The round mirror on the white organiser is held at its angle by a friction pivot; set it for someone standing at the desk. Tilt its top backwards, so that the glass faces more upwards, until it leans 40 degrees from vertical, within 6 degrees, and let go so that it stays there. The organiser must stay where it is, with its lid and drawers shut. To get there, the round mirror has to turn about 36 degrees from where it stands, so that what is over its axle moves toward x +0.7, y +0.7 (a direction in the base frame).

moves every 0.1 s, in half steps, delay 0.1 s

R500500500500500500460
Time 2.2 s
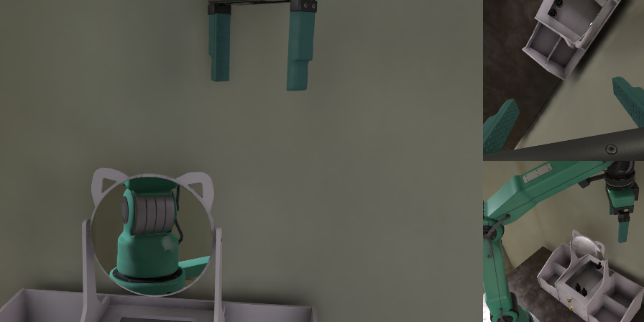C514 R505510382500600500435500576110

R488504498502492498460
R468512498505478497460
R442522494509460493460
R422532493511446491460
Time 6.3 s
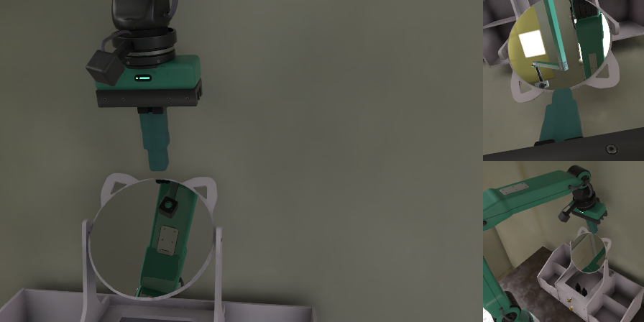C514 R477537394506598519400505507000

hold
R499478492500500500540
R498454484500500500540
R497428465500500500540
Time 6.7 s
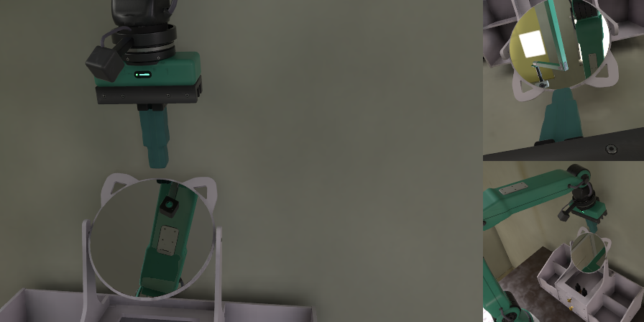C514 R477535394506598519400505507000

R495418447500500500540
R495420435500500498540
R496432431500500498540
R496448439500500500540
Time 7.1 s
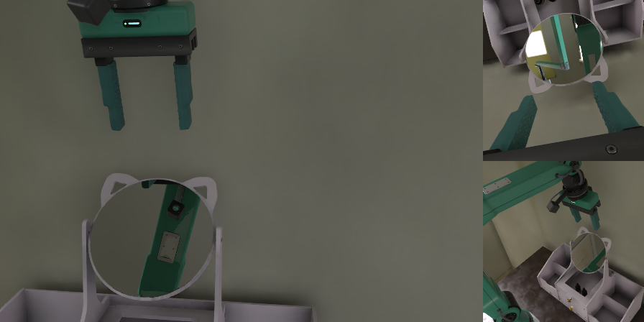C514 R476521385507598519400505507077

R497464451498500500524
R498480469
hold
R501498496500500500500
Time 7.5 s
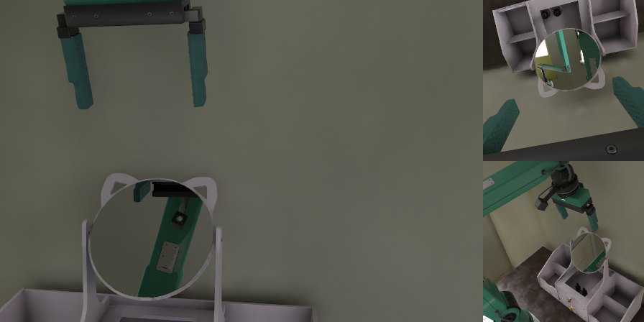C514 R476515377507598519400506507110

hold
hold
R500500500
hold
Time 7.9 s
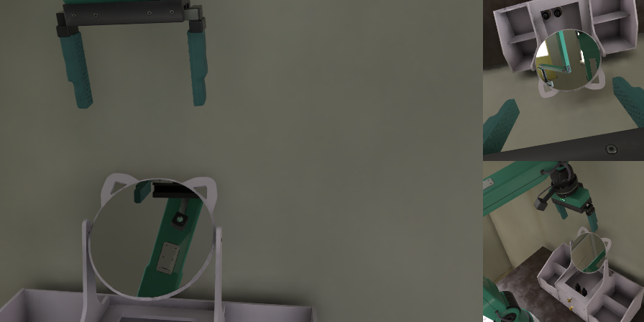C514 R476515377507598519400506507110

hold
hold
hold
hold
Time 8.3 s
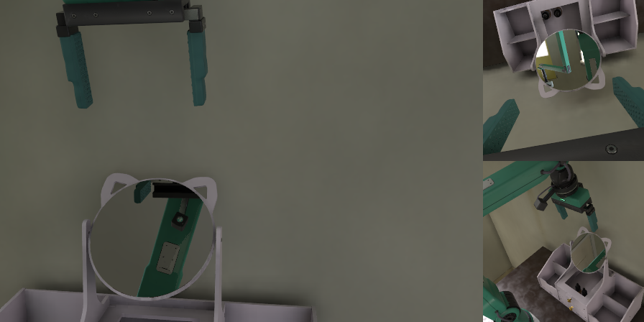C514 R476515377507598519400506507110

done
